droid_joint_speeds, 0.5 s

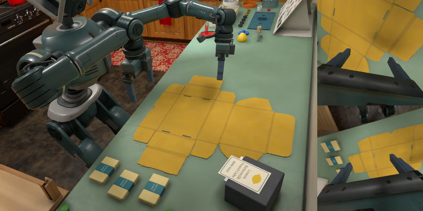R joints 117 38 -92 107 -65 98 -110, 396 -130 193, 0 0 -100, 0 100 0, 110. L joints 102 31 -98 66 -65 81 -132, 581 149 112, 1 -33 -94, -24 92 -32, 110. Torso joints 323. Base. Camera 817 -742 675, -41 68 -61, 90 43 -12

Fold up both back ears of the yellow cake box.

[0.00, 0.00, 0.00, 0.00, 0.00, 0.00, 0.00, 0.00, 0.04, -0.05, -0.04, -0.08, -0.38, 0.31, -0.39, 0.00, 0.000, 0.000, 0.000, 0.000]
